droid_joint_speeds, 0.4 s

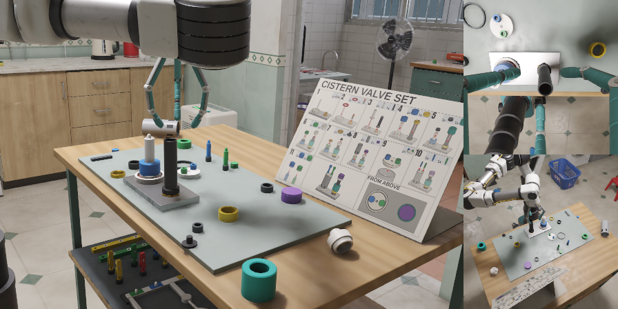R joints 84 66 -71 121 -87 101 2, 393 -238 995, 0 1 -100, -61 -80 0, 68, tips 0 -41 199, 35 20 199, -35 20 199. Torso joints 344. Base. Camera -204 -1025 1240, 66 68 -31, 72 -69 3

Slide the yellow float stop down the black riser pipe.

[-0.27, 0.49, -0.03, -0.24, -0.15, -0.29, -0.74, 0.61, 0.000, 0.000, 0.000, 0.000, 0.000, 0.000, 0.000, 0.000, 0.000, 0.000, 0.000, 0.000, 0.000]
